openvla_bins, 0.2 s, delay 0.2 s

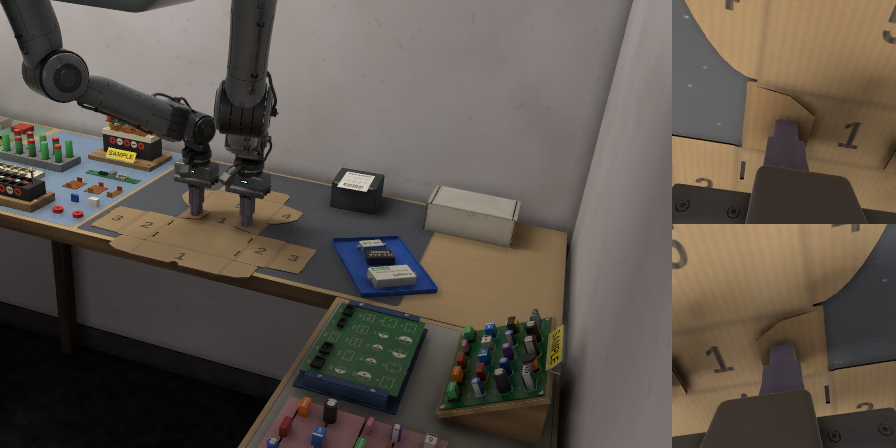R -212 -9 1669, -9 90 42, 95 21 -24, 0. L -338 -35 1699, -9 90 42, 95 20 -23, 0. Base. Camera 736, 9 -90 -42

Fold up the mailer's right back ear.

123 115 102 128 128 128 0 124 111 107 128 128 128 0 128 128 128
